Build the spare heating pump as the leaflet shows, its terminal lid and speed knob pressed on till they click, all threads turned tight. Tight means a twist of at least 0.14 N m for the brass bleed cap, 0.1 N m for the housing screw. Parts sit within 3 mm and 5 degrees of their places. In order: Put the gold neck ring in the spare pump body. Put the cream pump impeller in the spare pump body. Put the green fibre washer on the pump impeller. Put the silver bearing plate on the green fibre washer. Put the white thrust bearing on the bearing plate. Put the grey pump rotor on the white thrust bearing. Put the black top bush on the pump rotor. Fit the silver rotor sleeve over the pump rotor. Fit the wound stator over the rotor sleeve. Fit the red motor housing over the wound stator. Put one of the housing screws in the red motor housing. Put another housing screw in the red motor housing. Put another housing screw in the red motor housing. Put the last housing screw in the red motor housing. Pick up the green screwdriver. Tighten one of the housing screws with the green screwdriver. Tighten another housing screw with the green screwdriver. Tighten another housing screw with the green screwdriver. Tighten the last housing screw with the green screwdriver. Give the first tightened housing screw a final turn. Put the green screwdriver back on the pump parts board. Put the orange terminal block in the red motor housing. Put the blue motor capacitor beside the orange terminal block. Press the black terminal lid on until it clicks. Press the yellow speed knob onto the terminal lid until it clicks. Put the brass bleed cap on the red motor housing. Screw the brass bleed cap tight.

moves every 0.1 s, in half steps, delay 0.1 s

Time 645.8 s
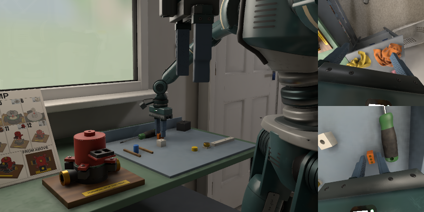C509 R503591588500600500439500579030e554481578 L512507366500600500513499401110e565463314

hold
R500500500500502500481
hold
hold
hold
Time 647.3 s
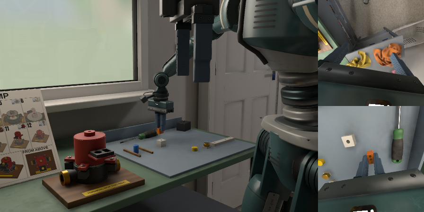C509 R503581576500600500426500568015e556474579 L512507366501600499513499401110e564463314

R477462398500464500500
R476464395500464500500
R474466395498464499500
R472468397498464499500
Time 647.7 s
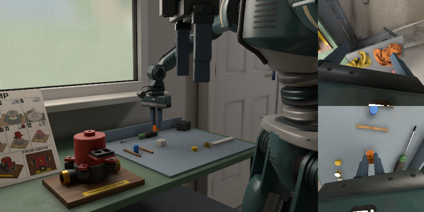C509 R498573554500600500411500546015e555474579 L512507366501600499513499401110e564463314

R471470399500464500500e459534485
R470472398500464500500e452540481
R466472395500464500500
R471476396501464498500
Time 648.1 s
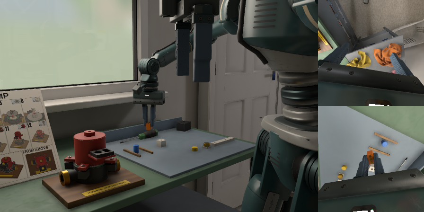C509 R491566532500600500402500521015e548482576 L512507366501600499513499401110e564463314

R468474396500464500500
R468476396500466500500
R466480395500466500500
R464482396500464500500
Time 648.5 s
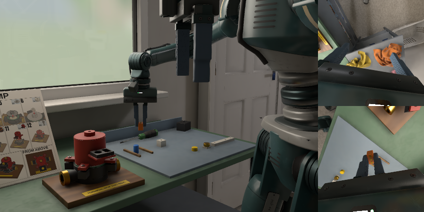C509 R485561510501600500400501495015e535493568 L512507366500600499513499401110e564463314

R464482396500464500500e427528431
R464484396500464500500e428520425
R462488395499464502500e432516420
R461492396499464502500
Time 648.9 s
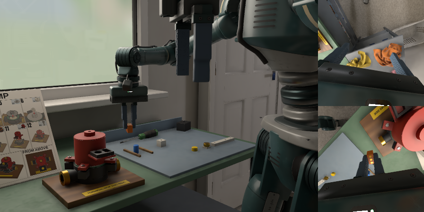C509 R477557488501600501405501468015e519500553 L512507366500600499513499401110e564463314

R458498399500464500500
R457506406500466500500
R460518425500472500500
R466528451499478502500
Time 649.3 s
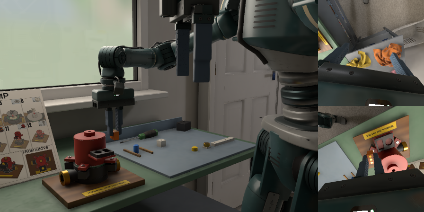C509 R468558467501600501416501445015e507502534 L512507366501600499513499401110e564463314

R477528477499484502500
hold
R498504499
hold
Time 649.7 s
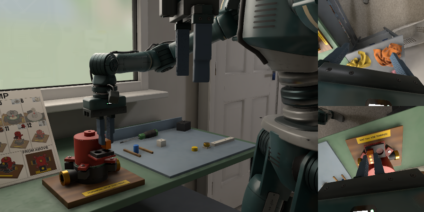C509 R464562463500600501422500438015e504503526 L512507366500600499513499401110e564463314

R500500500
R500502500
R500506500500498500500
R500510500
R500512500
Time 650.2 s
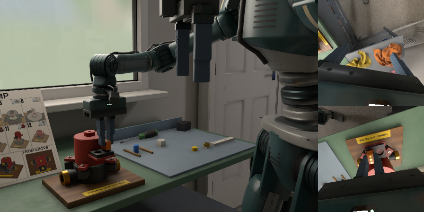C509 R464563463500600501422500437015e504504526 L512507366500600500513499401110e565463314

R500512500
R500510500
R500512500
R500512500
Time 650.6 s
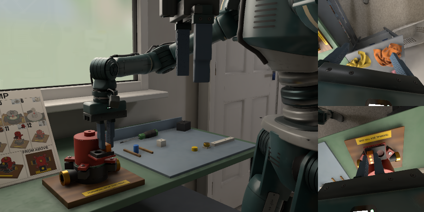C509 R464565463500600500422500437015e505505526 L512507366501600500513499401110e565463314

R500508500
R500504500
R500504500503500500500
hold
